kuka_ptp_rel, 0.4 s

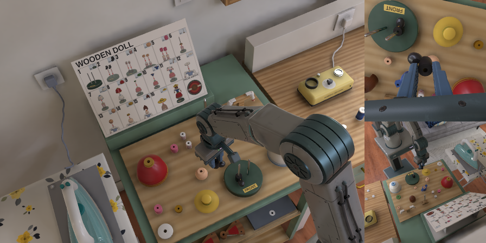R joints -9 20 -7 114 3 47 -2, 500 26 190, 0 0 -100, -5 100 0, 21. Torso joints 492. Camera 71 355 1201, 50 -28 -82, -60 -79 -10

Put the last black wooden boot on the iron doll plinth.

PTP_REL {A1 -0.22, A2 -2.70, A3 -7.40, A4 2.74, A5 2.52, A6 0.36, A7 23.00}
GRIP(14.2)
